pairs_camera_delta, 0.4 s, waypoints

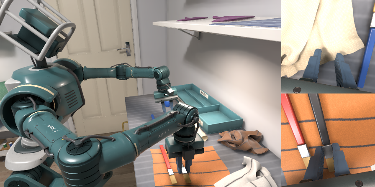R 145 252 605, 8 91 40, 99 -12 9, 17. L 142 99 906, 21 94 27, -98 20 9, 25. Base. Camera 498, -7 -92 -39

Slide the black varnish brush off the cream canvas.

R: position x=+0 y=+5 z=-2 rotation rx=+0.0 ry=+0.1 rz=+0.0 grip=-6 | L: position x=-57 y=+6 z=-7 rotation rx=+4.8 ry=-9.4 rz=+4.1 grip=+10 | base forward=+0 left=+0 turn_left=+0.0
